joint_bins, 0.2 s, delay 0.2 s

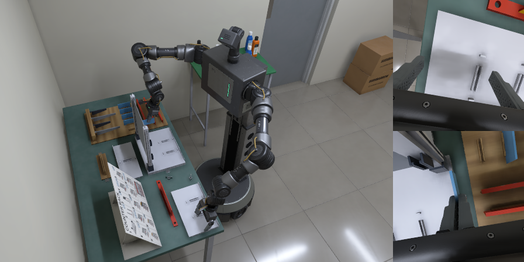R joints 94 39 -121 125 -66 -33 7, 471 -288 975, 33 -8 -94, -24 -97 0, 3. L joints 87 50 -124 74 -37 8 -75, 599 458 908, 25 -15 -96, -26 -96 8, 110. Torso joints 859. Base. Camera 1158 1082 2428, -44 -55 -72, -80 60 3

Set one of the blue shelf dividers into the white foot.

129 96 125 122 125 134 156 0 129 129 130 129 126 127 128 254 126 128 128 128
